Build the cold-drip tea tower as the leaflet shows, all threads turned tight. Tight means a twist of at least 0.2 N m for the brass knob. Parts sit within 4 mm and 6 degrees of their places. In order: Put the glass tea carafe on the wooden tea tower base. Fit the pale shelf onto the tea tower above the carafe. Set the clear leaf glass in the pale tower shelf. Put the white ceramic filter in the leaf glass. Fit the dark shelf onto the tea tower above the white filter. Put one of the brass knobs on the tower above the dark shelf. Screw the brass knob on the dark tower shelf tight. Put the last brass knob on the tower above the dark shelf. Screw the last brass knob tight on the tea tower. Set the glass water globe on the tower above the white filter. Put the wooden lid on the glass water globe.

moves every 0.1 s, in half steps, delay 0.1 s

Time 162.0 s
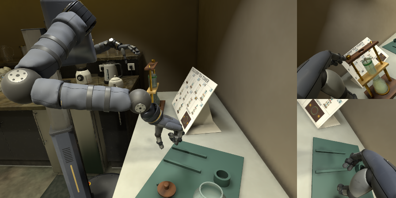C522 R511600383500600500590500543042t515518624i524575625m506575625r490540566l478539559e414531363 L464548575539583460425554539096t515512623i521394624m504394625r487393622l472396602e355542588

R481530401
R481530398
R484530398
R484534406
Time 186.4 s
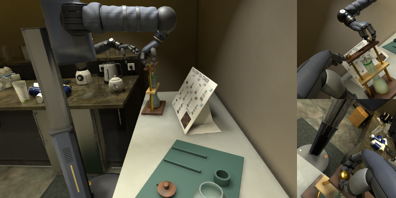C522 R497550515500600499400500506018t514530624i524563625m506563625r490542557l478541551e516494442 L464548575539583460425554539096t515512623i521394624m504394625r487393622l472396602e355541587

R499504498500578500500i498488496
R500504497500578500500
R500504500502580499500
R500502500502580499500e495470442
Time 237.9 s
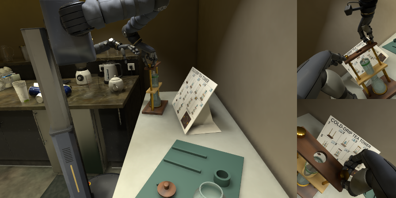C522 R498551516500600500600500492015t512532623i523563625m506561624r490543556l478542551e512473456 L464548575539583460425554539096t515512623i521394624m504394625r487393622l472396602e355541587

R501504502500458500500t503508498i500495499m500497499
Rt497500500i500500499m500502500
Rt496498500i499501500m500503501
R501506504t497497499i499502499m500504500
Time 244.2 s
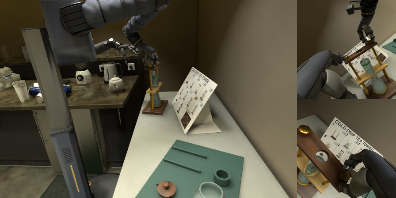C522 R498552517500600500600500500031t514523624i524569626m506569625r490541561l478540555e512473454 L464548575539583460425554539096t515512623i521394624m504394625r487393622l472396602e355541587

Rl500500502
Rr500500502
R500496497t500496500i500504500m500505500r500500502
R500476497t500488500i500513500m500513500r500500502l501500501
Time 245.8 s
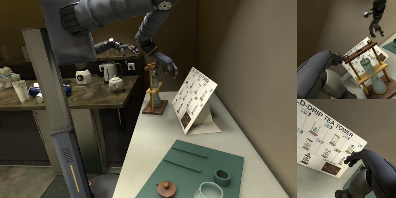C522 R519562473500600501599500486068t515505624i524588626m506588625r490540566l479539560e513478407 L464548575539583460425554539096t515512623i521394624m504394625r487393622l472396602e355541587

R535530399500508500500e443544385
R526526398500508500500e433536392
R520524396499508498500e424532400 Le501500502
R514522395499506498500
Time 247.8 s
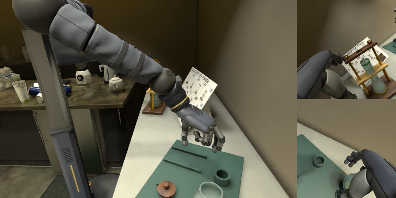C522 R533583357500600500593500463068t515505624i524588626m506588625r490540566l479539560e447488349 L464548575539583460425554539096t515512623i521394624m504394625r487393622l472396602e355541587

R500510396500506500500
R496520417
R497526441497504500500
R498520468
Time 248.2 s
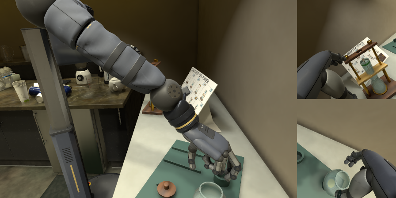C522 R533586336499600501592501460068t515505624i524588626m506588625r490540566l479539560e450486350 L464548575539583460425554539096t515512623i521394624m504394625r487393622l472396602e355541587

hold
hold
hold
hold
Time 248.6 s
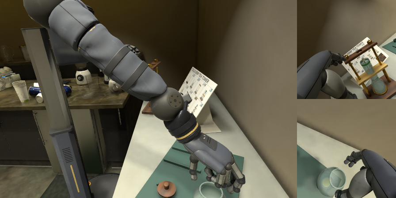C522 R532588331500600500591500459068t515505624i524588626m506588625r490540566l479539560e452486350 L464548575539583460425554539096t515512623i521394624m504394625r487393622l472396602e355541587

hold
R501504502
R500504503
hold
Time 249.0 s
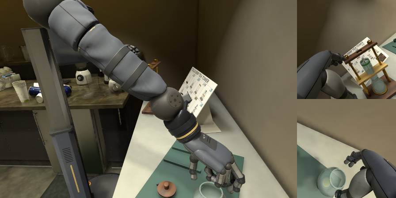C522 R533588332500600500591500459068t515505624i524588626m506588625r490540566l479539560e452486350 L464548575539583460425554539096t515512623i521394624m504394625r487393622l472396602e355541587

hold
hold
R502522496
R502542493502498499500
R503546495
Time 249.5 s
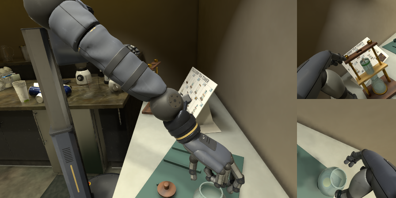C522 R532590332500600500591500459068t515505624i524588626m506588625r490540566l479539560e453487351 L464548575539583460425554539096t515512623i521394624m504394625r487393622l472396602e355541587

R500540497
R500524500
hold
hold
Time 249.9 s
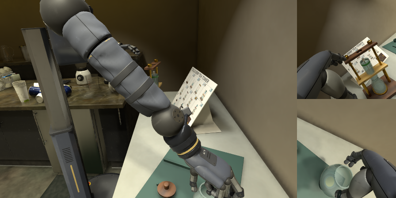C522 R533598331500600501591500460068t515505624i524588626m506588625r490540566l479539560e458491352 L465548575539583460425554539096t515512623i521394624m504394625r487393622l472396602e355541587

Rt500506500i500497500m500496500
Ri500496500m500495500
Rt500506500i500496500m500495500
Rt500505500i500495500m500495500
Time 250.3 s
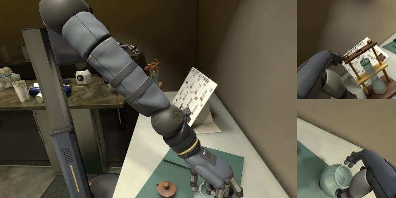C522 R533597331500600500591500460060t515510624i524585626m506584625r490540566l479539560e458491352 L464548575539583460425554539096t515512623i521394624m504394625r487393622l472396602e355541587

Rt500499500i500495500m500495500
Rt500499500i500495500m500495500
Ri500495500m500495500
Ri500495500m500495500
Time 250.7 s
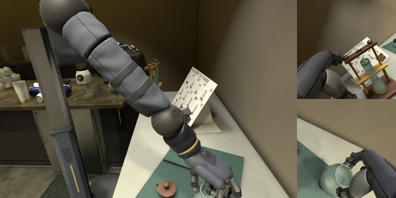C522 R533597331500600500591500459053t515510624i524579626m506578625r490540566l479539560e458491352 L464548575539583460425554539096t515512623i521394624m504394625r487393622l472396602e355541587

Ri500494500m500495500
Rt500501500i500499500m500499500
Rt501513499i499496499m500496499r500500499l500501499
Rt502525497i499491498m500492497r500500497l501500497
Rt502532494i499487497m500487496l501500497
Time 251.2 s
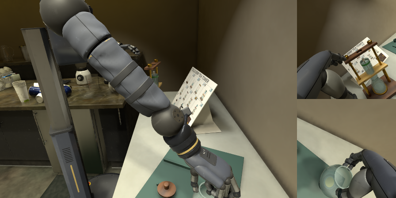C522 R533597331500600500591500460051t515510624i524576626m506576625r490540566l479539560e458491352 L464548575539583460425554539096t515512623i521394624m504394625r487393622l472396602e355541587

Rt502529494r500500497l501500497
Rt502530494i498484497m500484495r500500497l501500497
Rr500500497
Rr500500497l500500498
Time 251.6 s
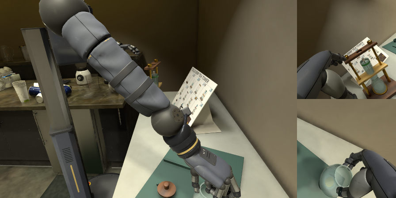C522 R533597331500600500591500459048t514513624i524576625m506576625r490540562l479539556e458491352 L464548575539583460425554539096t515512623i521394624m504394625r487393622l472396602e355541587

R498500501
R498478501t503530494r500501497l500501498
R498454501
R497436502e464466493
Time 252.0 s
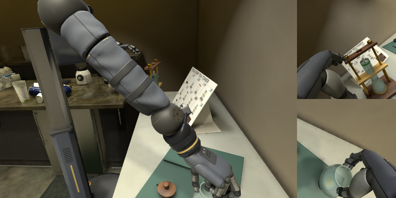C522 R533595331500600500591500459047t514513624i524575626m506575625r491540559l479539553e457490351 L465548574539583460425554539096t515512623i521394624m504394625r487393622l472396602e355541587

R499430511t504530494m499485496r499501499l500501499e458470492
R499438544500496500500e454476493
R499452577500490500500e459490494
R501462596500488500500r500501499l500501499
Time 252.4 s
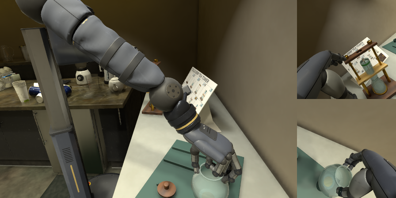C522 R532581335500600500592500461047t515513624i524575626m506574625r490541557l479541552e448483350 L464548575539583460425554539096t515512623i521394624m504394625r487393622l472396602e355541587

R502466600503490500500
R502468603503488500500
R504468602500488500500
R505470603500488500500
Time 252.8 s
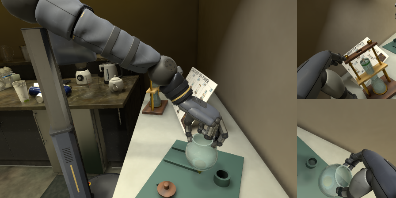C522 R533573356500600501595500469047t515513624i524575626m505574625r490542556l478542551e442483349 L465548575539583460425554539096t515512623i521394624m504394625r487393622l472396602e355541587

R506470605501488502500e514510502
R508468603501488502500e516514500
R508468601502488499500t501530494r500501500
R508468601502488499500
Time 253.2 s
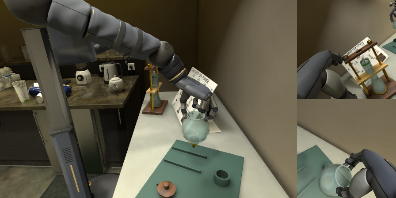C522 R534566378500600500597500477047t515513624i524575626m505574625r490542556l478542551e445484349 L464548575539583460425554539096t515512623i521394624m504394625r487393622l472396602e355542587

R508466601501488502500
R508464601501490502500
R508466601500490500500
R508464601500488500500
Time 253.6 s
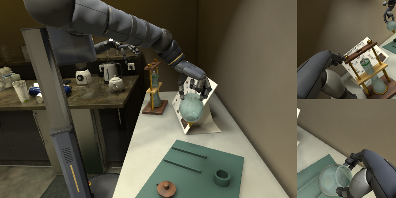C522 R535558400500600501599500485047t514513624i524575626m505574625r490543556l478542551e454486351 L464548575539583460425554539096t515512623i521394624m504394625r487393622l472396602e355541587

R508462601501488502500
R505462600503488500500
R501462601502488499500
R498460598500488500500
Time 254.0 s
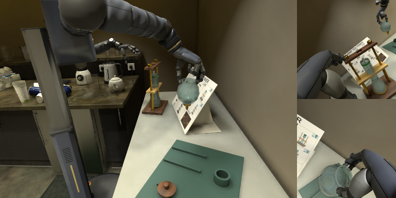C522 R537550422499600501600501494047t514513624i524575626m505574625r490543556l478542551e468489356 L465548575539583460425554539096t515512623i521394624m504394625r487393622l472396602e355541587

R495460598500488500500
R492462600500488500500e578498551
R488462601501488502500e577492556
R485460598501490502500
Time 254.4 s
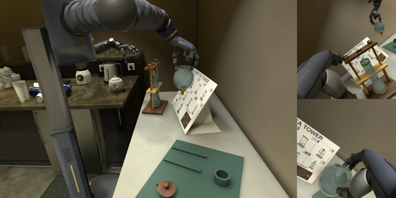C522 R536541443500600501600500503047t514513624i524575626m505574625r490543556l478542551e485490365 L465548575539583460425554539096t515512623i521394624m504394625r487393622l472396602e355541587

R480462597500490500500
R474462597500488500500
R471462596502488499500
R470464595503488500500e553478580
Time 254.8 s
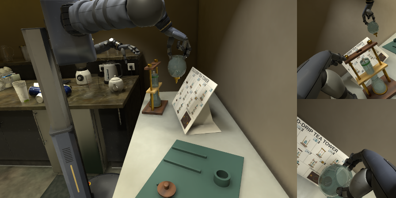C522 R531533465499600501599501512047t514513624i524575626m505574625r490543556l478542551e500488380 L465548575539583460425554539096t515512623i521394624m504394625r487393622l472396602e355541587

R469466596501488502500e550474586
R466468596500488500500e545474592
R463470595500488500500
R463470595500488500500
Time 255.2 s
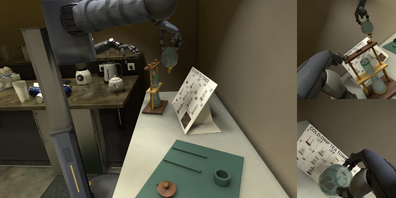C522 R525525486499600501598501520047t514513624i524575626m505574625r490543556l478542551e511484400 L465548575539583460425554539096t515512623i521394624m504394625r487393622l472396602e355542587

R461472597501488502500
R459474596503490500500
R457478595502490499500e509478599
R459480596500488500500e503476597
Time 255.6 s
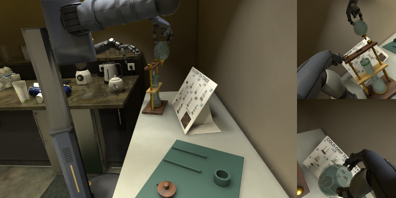C522 R516519507499600502596501528047t514513624i524575626m505574625r490543556l478542551e516480422 L465548575539583460425554539096t515512623i521394624m504394625r487393622l472396602e355541587

R459482596501488502500e496480595
R459490591501488502500e489484593
R465500581502490499500
R476520554502494499500
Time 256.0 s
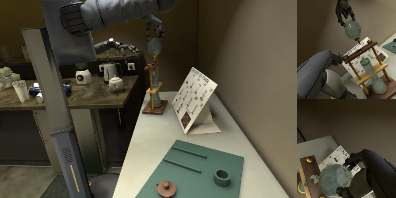C522 R507515527498600501593501537047t514513624i524575626m505574625r490543556l478542551e516476443 L464548575539583460425554539096t515512623i521394624m504394625r487393622l472396602e355541587

R487532526
R498524507
hold
R500502497
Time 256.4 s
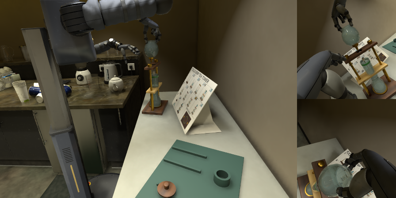C522 R504519536499600501592501539047t514513624i524575626m505574625r490543556l478542551e514478451 L464548575539583460425554539096t515512623i521394624m504394625r487393622l472396602e355541587

hold
hold
hold
hold
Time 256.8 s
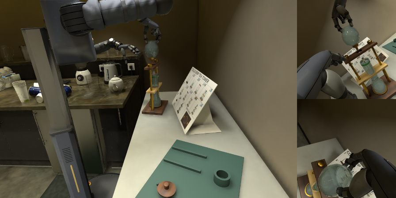C522 R504520535499600502592501539047t514513624i524575626m505574625r490543556l478542551e514478451 L464548575539583460425554539096t515512623i521394624m504394625r487393622l472396602e355541587

R500500497
hold
hold
hold
R498496501495498494500
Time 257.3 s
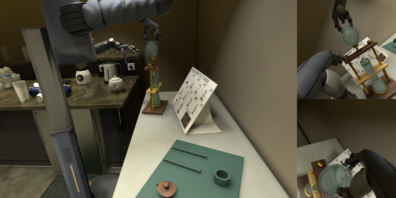C522 R504520535498600502592501539047t514513624i524575626m505574625r490543556l478542551e514478451 L465548575539583460425554539096t515512623i521394624m504394625r487393622l472396602e355541587

R497492502490498490500
R497498502489500489500
R498506504493500491500
R498514501496500495500t503530494m501486496
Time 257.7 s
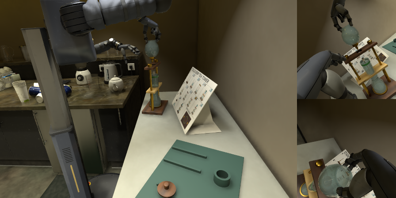C522 R504519535504600496592498540047t514513624i524575626m505574625r490543556l478542551e513476454 L464548575539583460425554539096t515512623i521394624m504394625r487393622l472396602e355541587

R500520497
R500524497
R500522500
R500522500
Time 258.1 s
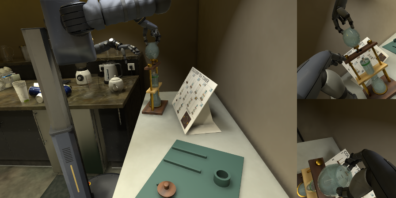C522 R504522536506600494592496540047t514513624i524575626m506574625r490543556l478542551e513477455 L464548575539583460425554539096t515512623i521394624m504394625r487393622l472396602e355541587

R497524500
R499524498
R500522500
R500522500
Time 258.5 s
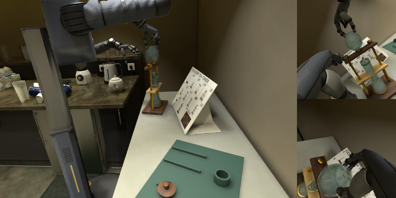C522 R503527536507600494592496540047t514513624i524575626m506574626r490543556l478542551e513480455 L464548575539583460425554539096t515512623i521394624m504394625r487393622l472396602e355541587

R499524498e498502504
Rt505530493e500502500
R498522501t504530494
hold
